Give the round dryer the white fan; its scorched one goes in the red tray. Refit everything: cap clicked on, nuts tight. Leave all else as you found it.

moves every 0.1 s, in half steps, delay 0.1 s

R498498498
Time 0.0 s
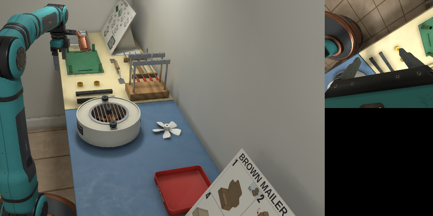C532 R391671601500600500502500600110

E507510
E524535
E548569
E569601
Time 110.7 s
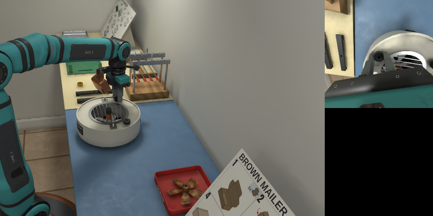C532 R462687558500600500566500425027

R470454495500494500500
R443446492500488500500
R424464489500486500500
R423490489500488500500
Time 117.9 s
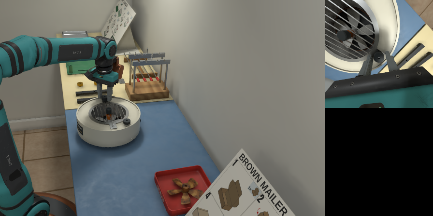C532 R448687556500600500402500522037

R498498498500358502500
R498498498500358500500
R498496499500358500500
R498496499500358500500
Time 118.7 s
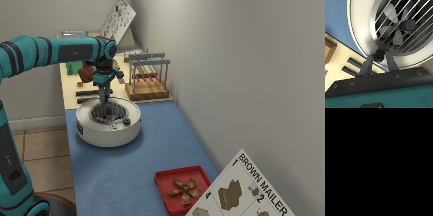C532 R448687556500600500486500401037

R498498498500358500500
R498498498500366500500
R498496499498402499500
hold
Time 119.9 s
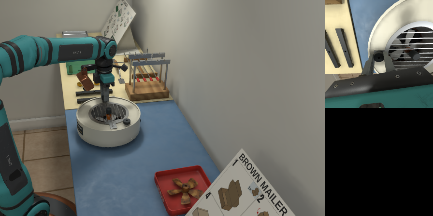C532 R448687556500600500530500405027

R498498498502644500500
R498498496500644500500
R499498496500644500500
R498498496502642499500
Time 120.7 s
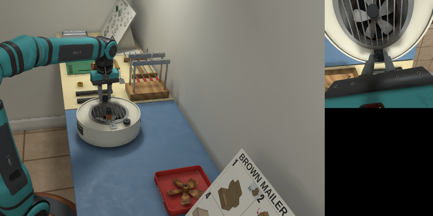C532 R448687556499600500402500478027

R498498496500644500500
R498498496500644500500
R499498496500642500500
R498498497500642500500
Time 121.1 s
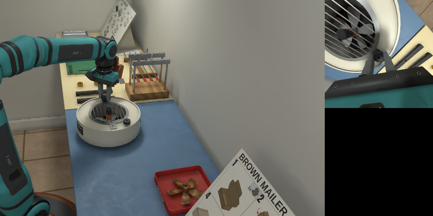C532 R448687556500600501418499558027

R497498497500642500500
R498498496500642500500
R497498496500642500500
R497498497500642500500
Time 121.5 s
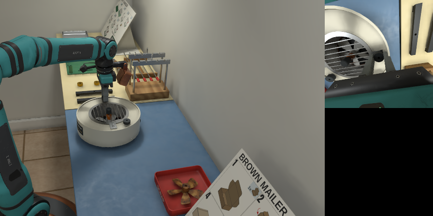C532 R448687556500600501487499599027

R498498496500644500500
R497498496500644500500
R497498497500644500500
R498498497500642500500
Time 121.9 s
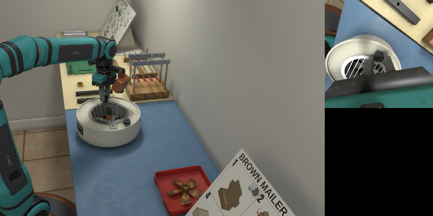C532 R448687556500600500564500577027

R497498497500642500500
R497498498500642500500
R499498497500628500510
R498498498500552500500
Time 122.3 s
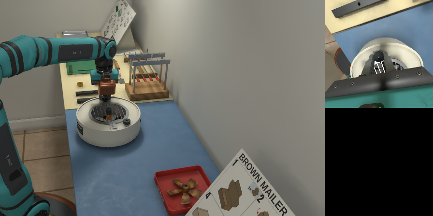C532 R448687556500600500600500505027

R498498498500462500500
R498498498500392500500
R498498498500364500500
R498498498500358500500
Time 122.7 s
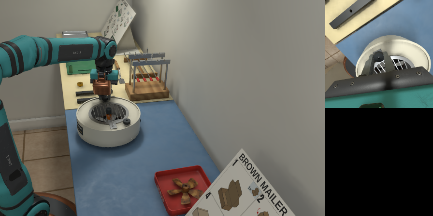C532 R448687556500600500598500522028

R499498497500358500500
R498498499500358500500
R499498499500358500500
R499498498500356500500
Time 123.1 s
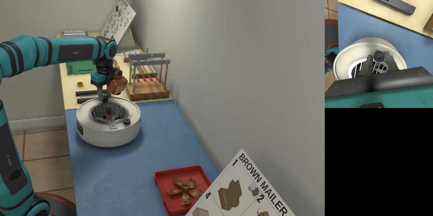C532 R448687556500600500550500587037

R497498497500356500500
R497498497500356500500
R498496498500358500500
R498496498502358500500
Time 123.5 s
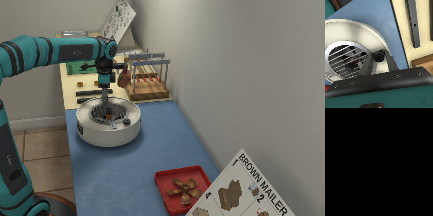C532 R448687556500600500469500595037

R498496499502358501500
R498498499500358500500
R499498499500358500500
R499498498500358500500
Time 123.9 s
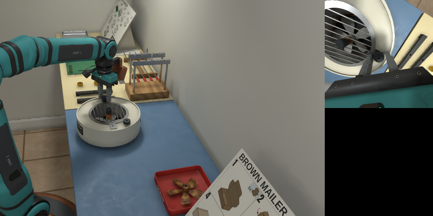C532 R448687556500600500409500542037

R499498498500358500500
R498498498500358500500
R498498498500356500500
R499498498500356500500
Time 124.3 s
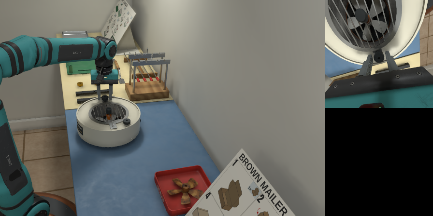C532 R448687556500600500408500462037

R499498497500356500500
R498498499500358500500
R497498500498358501500
R497496499498358501500
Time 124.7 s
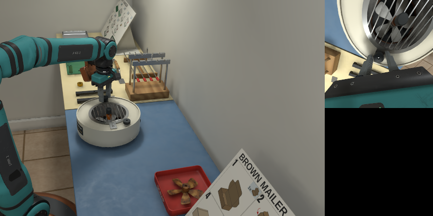C532 R448687556500600500466500406037

R498496499500358500500
R498496498500358500500
R498498498500366500500
R498498499500404500500
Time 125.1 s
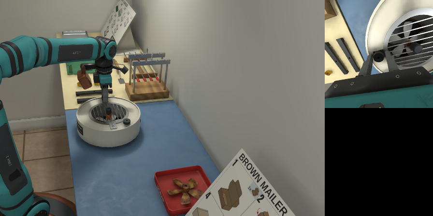C532 R448687556500600500546500411037

R498498499500448500500
hold
hold
hold
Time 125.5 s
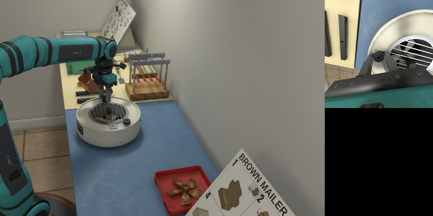C532 R448687556500600500572500431037

hold
R499498499500546500480
R499498499500592500500
R499498499500628500500
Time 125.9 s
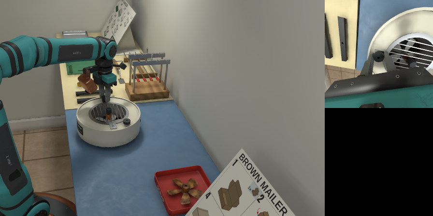C532 R448687556500600500557500418027

R499498497500640500500
R499498497500642500500
R498498498500644500500
R498498496500644500500
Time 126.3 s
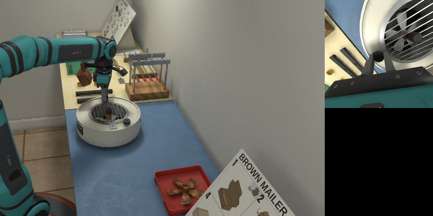C532 R448687556500600500479500402027

R499498496500644500500
R498498496500642500500
R499498496500642500500
R498498496500642500500
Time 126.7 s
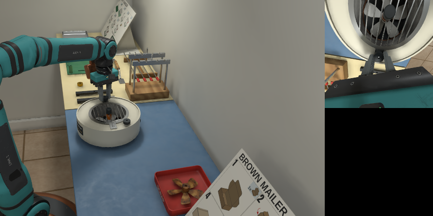C532 R448687556500600500414500449027

R498498496500644500500
R498498495500644500500
R498498496500644500500
R498498496500642500500
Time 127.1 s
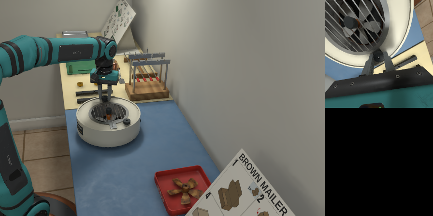C532 R448687556500600500404500529027

R499498496500642500500
R498498496500642500500
R497498497500644500500
R498498496500644500500
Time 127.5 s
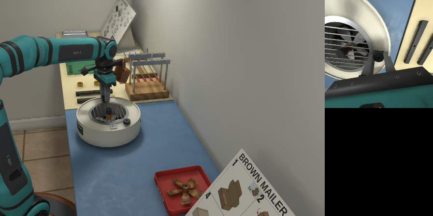C532 R449687556500600500457500590027

R497498496500644500500
R497498497500644500500
R496498496500642500500
R497498496500642500500
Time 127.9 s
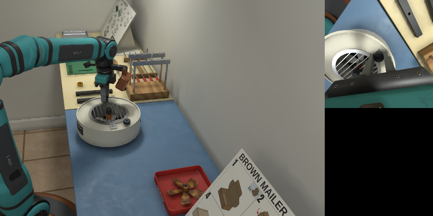C532 R449687556500600500538500593027

R497498497500642500500
R496498498500644500500
R497498497500644500500
R497498498500644500500
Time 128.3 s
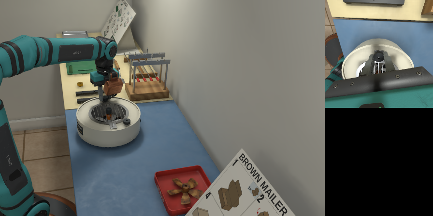C532 R448687556500600500594500535027

R499498497500628500510
R498498498500550500500
R498498498500462500500
R498498498500392500500
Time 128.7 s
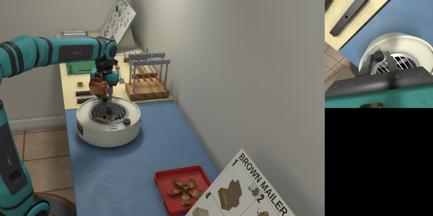C532 R448687556500600500600500495037

R498498498500366500500
R498498498500358498500
R498498499501358498500
R498498499501356498500
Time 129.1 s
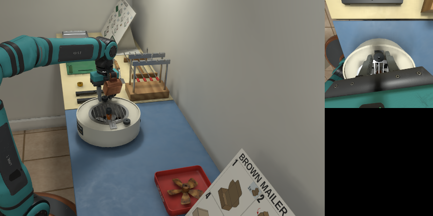C532 R448687556500600500574500567037

R499496499500356500500
R499496498500356500500
R497496499500358500500
R498498498500358500500
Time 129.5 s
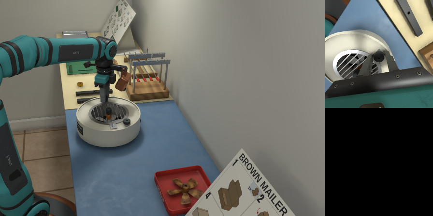C532 R448687556500600500500500600037

R498498498500358500500
R498498498500358500500
R499498497502358501500
R497498498502358501500
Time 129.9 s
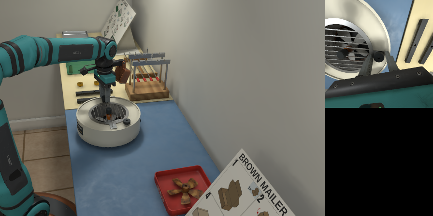C532 R448687556500600500426500568037

R497498497500356500500
R499498498500356500500
R499498498500356500500
R500498498500358500500
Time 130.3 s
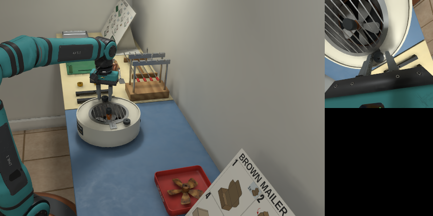C532 R448687556500600500400500491037

R498496498500358500500
R498496499500358500500
R498496499500366500500
R498498499500404500500
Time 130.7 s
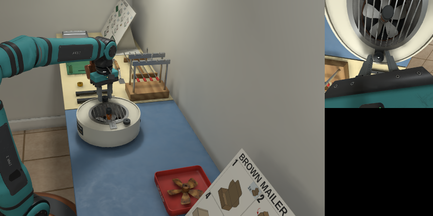C532 R448687556500600500439500421037

R499498498500448500500
hold
hold
hold
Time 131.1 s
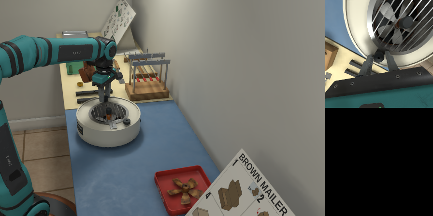C532 R448687556500600500458500409037

hold
R497498499500546500480
R497498499500592500500
R498498496500628500500
R498498497500638500500
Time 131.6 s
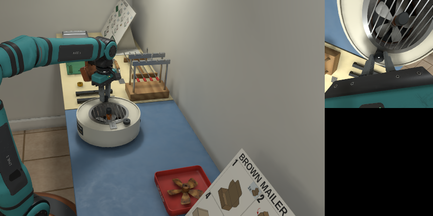C532 R448687556500600500433500426026

R497498497500642500500
R497498498500642500500
R499498497502642501500
R498498498502642500500
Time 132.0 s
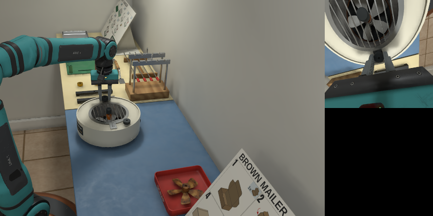C532 R448687556500600500400500498026

R498498498502642500500
R498498499500640500500
R499498498500624500500
R499498498500606500500
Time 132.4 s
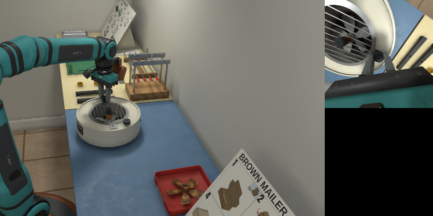C532 R448687556500600500430500572026

R500498497500592500500
R499498497500588500500
R499498497501586498500
R499498498501586498500
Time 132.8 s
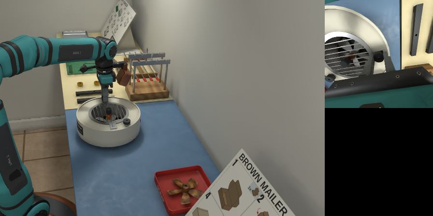C532 R448687556500600500478500598026

R498498498500586498500
R498498498500586500500
R498498496500586500500
R499498496500584500500
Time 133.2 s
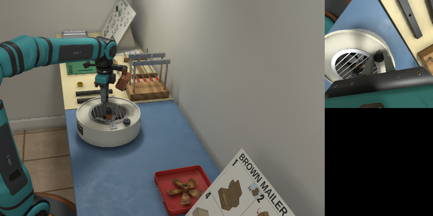C532 R448687556500600500527500596026

R499498496502568499500
R499498498500498500500
hold
hold
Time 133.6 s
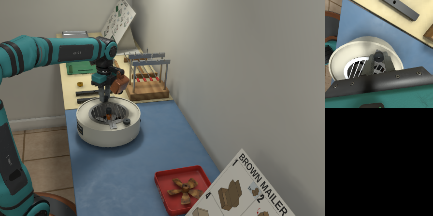C532 R448687556499600500551500586026

hold
hold
R497498499500534500500
R497498499500566500500
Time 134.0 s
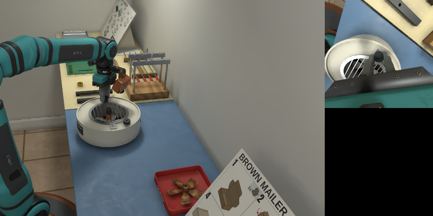C532 R448687556499600500545500590026

R497498499500568500500
R497498499500544500516
R499498498500518500500
hold
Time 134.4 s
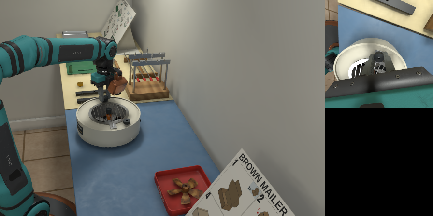C532 R448687556499600500570500572042

hold
hold
hold
R497480497
R497464497500494500500
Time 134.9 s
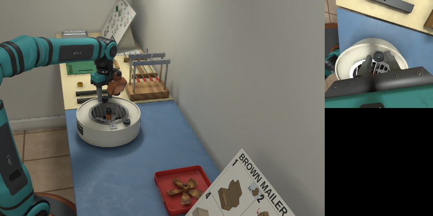C532 R448687556499600500571500571042

R501450490500460500500
R510448482500420500500
R519454470501388499500
R524464461502376499500
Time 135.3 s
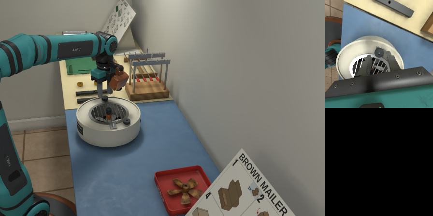C532 R449680555499600500550500587042

R525476458500372500500
R523482459500372500500
R522488463500372498500
R523490461500372498500
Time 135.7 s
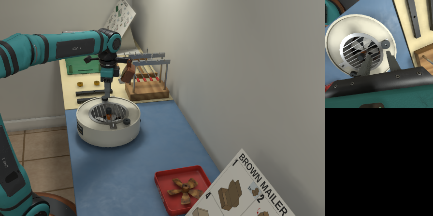C532 R454676548499600500478500598042

R526492460501370498500
R528494456500370500500
R530494454500372500500
R530496452500374500500
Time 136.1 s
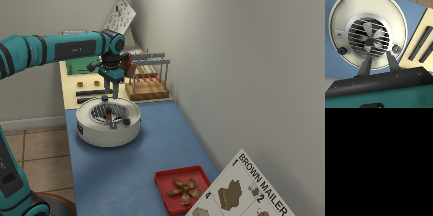C532 R458675542500600500418500557042

R530496451500374500500
R530498450500374500500
R531498451500372500500
R530498451500372498500
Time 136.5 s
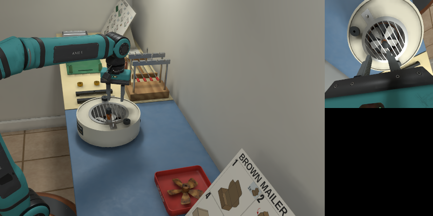C532 R464675534499600500401500487042

R529500455500372498500
R526500457498372499500
R524502461498372499500
R524504462499370499500
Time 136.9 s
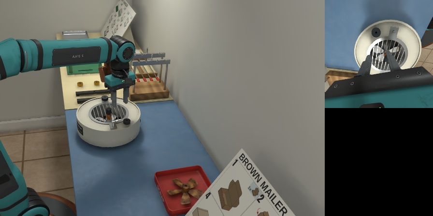C532 R469675526500600500436500423042

R525506459500372500500
R526510456500374500500
R528518459498388500500
R523524465498406498500
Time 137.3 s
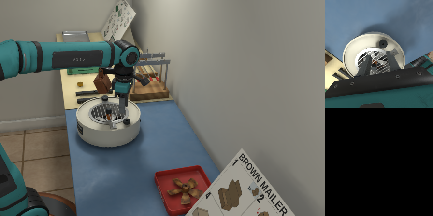C532 R473677519499600501504501400042

R515520480498440498500
R505512489
hold
hold
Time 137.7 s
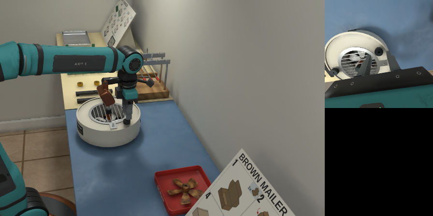C532 R476680516500600500538500407042

hold
R498512499
R498524499
R498536499
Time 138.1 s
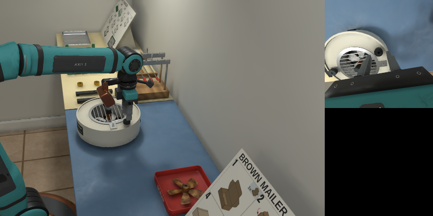C532 R476682516500600500538500407042

R498536499
R498530499
R498520499
hold
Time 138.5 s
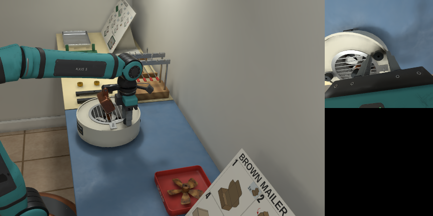C532 R476687516500600500538500407042

hold
hold
R498498499500500500475
hold
hold
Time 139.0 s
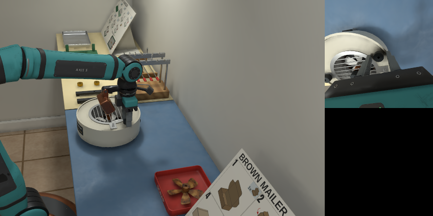C532 R476688516500600500538500407032

hold
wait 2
R498486499
R493474497
R471454486500498500500
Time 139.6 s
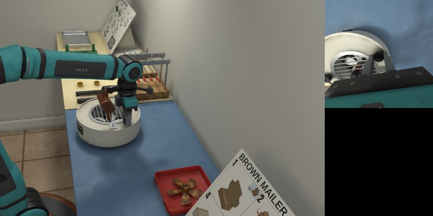C532 R476687516500600500538500407027

R446448474500496500500
R430464465
R430490464
R451508473
